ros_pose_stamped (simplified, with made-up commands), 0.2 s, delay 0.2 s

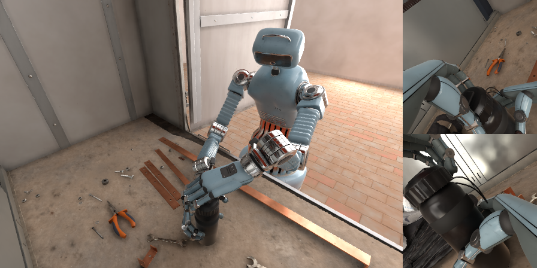R 843 154 69, 0 97 -24, 100 0 1, 76, tips 17 40 128, 25 131 128, 6 134 128, -11 135 123, -28 131 107. L 845 150 187, 1 0 -100, -79 61 0, 83, tips 16 -40 128, 25 -139 127, 7 -139 128, -12 -140 122, -27 -142 106. Camera 1116 395 668, -59 -58 -56, -70 72 -1
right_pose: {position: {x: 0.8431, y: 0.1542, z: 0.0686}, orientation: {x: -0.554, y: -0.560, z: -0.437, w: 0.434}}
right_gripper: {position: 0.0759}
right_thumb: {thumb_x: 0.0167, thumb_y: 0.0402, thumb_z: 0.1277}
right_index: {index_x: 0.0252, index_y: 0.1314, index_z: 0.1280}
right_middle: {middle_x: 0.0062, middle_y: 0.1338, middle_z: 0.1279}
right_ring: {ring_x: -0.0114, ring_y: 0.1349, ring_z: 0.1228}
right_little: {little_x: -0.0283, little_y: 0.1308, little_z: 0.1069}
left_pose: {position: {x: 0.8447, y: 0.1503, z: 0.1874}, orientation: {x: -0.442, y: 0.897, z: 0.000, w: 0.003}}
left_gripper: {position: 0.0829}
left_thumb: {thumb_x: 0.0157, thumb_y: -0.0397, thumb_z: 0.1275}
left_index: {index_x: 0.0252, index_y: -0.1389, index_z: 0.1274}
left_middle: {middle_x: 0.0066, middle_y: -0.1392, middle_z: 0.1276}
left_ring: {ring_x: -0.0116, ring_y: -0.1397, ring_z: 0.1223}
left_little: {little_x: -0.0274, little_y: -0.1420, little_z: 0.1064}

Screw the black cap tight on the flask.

right_pose: {position: {x: 0.8440, y: 0.1531, z: 0.0678}, orientation: {x: -0.555, y: -0.558, z: -0.436, w: 0.436}}
right_gripper: {position: 0.0607}
right_thumb: {thumb_x: 0.0163, thumb_y: 0.0543, thumb_z: 0.1287}
right_index: {index_x: 0.0240, index_y: 0.1187, index_z: 0.1278}
right_middle: {middle_x: 0.0066, middle_y: 0.1268, middle_z: 0.1274}
right_ring: {ring_x: -0.0113, ring_y: 0.1308, ring_z: 0.1232}
right_little: {little_x: -0.0286, little_y: 0.1294, little_z: 0.1075}
left_pose: {position: {x: 0.8453, y: 0.1454, z: 0.1866}, orientation: {x: -0.742, y: 0.670, z: 0.001, w: 0.000}}
left_gripper: {position: 0.0837}
left_thumb: {thumb_x: 0.0158, thumb_y: -0.0397, thumb_z: 0.1275}
left_index: {index_x: 0.0252, index_y: -0.1391, index_z: 0.1274}
left_middle: {middle_x: 0.0068, middle_y: -0.1392, middle_z: 0.1276}
left_ring: {ring_x: -0.0116, ring_y: -0.1400, ring_z: 0.1222}
left_little: {little_x: -0.0274, little_y: -0.1419, little_z: 0.1064}
